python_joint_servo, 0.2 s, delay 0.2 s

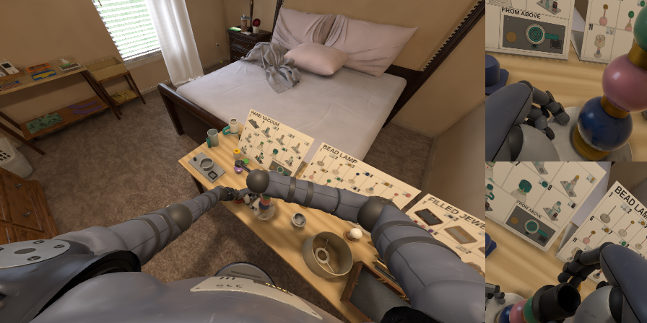R joints 51 16 -84 102 18 -108 113, 465 -42 250, 0 0 -100, 81 -58 0, 46, tips 15 16 124, 24 77 125, 6 77 125, -10 41 64, -22 40 58. L joints 30 4 -46 23 122 -44 -59, 481 -12 39, -33 -71 -63, -91 42 0, 33, tips 17 -13 124, 16 -79 125, 6 -43 73, -10 -41 65, -21 -40 58. Torso joints 922. Base. Camera 123 13 856, 60 10 -79, 16 -99 0
right.servo_j([0.882, 0.288, -1.474, 1.780, 0.318, -1.886, 1.968])
right.gripper.move(0.046)
right.move_thumb(0.015, 0.016, 0.124)
right.move_index(0.024, 0.077, 0.125)
right.move_middle(0.006, 0.077, 0.125)
right.move_ring(-0.010, 0.041, 0.064)
right.move_little(-0.022, 0.040, 0.058)
left.servo_j([0.519, 0.065, -0.803, 0.397, 2.127, -0.771, -1.022])
left.gripper.move(0.033)
left.move_thumb(0.017, -0.013, 0.124)
left.move_index(0.016, -0.079, 0.125)
left.move_middle(0.006, -0.043, 0.073)
left.move_ring(-0.010, -0.041, 0.065)
left.move_little(-0.021, -0.040, 0.058)
torso.move(0.922)
base.move(0.000, 0.000, 0.000)

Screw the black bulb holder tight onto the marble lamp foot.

right.servo_j([0.978, 0.481, -1.598, 1.929, 0.324, -1.465, 1.587])
right.move_thumb(0.016, 0.016, 0.124)
right.move_middle(0.006, 0.078, 0.125)
right.move_ring(-0.010, 0.041, 0.066)
right.move_little(-0.021, 0.039, 0.060)
left.servo_j([0.523, 0.056, -0.800, 0.373, 2.128, -0.773, -1.034])
left.gripper.move(0.038)
left.move_thumb(0.015, -0.010, 0.124)
left.move_index(0.015, -0.083, 0.125)
left.move_middle(0.006, -0.043, 0.072)
